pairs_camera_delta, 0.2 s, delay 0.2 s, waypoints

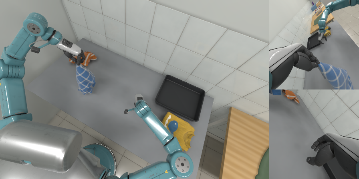R 16 102 846, -7 48 88, 4 -88 48, 34, tips 15 22 124, 21 71 125, 4 72 125. L -296 -142 648, -7 47 88, -100 -8 -4, 0, tips 12 -43 123, 22 -46 124, 4 -48 125. Base. Camera 1692, 7 -47 -88

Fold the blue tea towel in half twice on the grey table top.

R: position x=+5 y=+1 z=-4 rotation rx=+0.1 ry=-0.5 rz=-0.9 grip=-1 thumb thumb_x=+0 thumb_y=-1 thumb_z=+0 index index_x=+0 index_y=+0 index_z=+0 middle middle_x=+0 middle_y=+1 middle_z=+0 | L: position x=+24 y=-5 z=+5 rotation rx=-0.6 ry=-0.2 rz=+0.0 thumb thumb_x=+7 thumb_y=-25 thumb_z=-13 index index_x=-4 index_y=+18 index_z=-10 middle middle_x=+1 middle_y=+8 middle_z=-5 | base forward=+0 left=+0 turn_left=+0.0
